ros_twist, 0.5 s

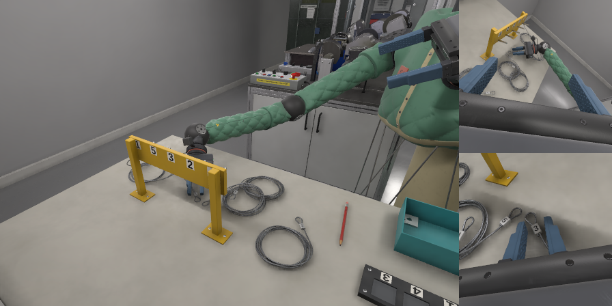R 951 353 15, -2 86 -50, 100 3 0, 27. L 540 491 415, 84 -37 -39, -25 -91 32, 110. Camera 846 990 512, 0 -87 -50, -100 1 -1

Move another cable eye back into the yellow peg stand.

right_twist: {linear: {x: 0.000, y: 0.002, z: -0.001}, angular: {x: 0.00, y: 0.00, z: 0.00}}
right_gripper: {position: 0.000}
left_twist: {linear: {x: -0.001, y: 0.001, z: 0.000}, angular: {x: 0.00, y: 0.00, z: 0.00}}
left_gripper: {position: 0.110}
